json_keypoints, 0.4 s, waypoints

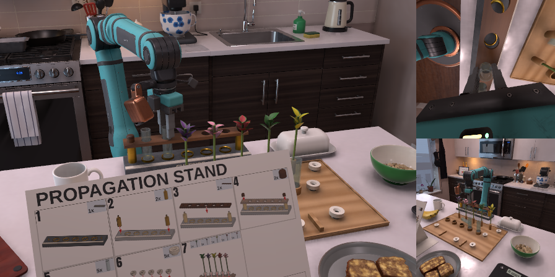R 402 124 105, 0 0 -100, 87 50 0, 27. Camera 1488 79 582, -90 14 -42, 15 99 -1
{"arm": {"points": [402.1, 123.6, 224.8, 381.3, 112.2, 104.9, 422.2, 135.6, 104.8]}}

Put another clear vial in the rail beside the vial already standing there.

{"arm": {"points": [402.8, 123.7, 223.0, 376.4, 109.1, 103.1, 428.6, 138.9, 103.0]}}
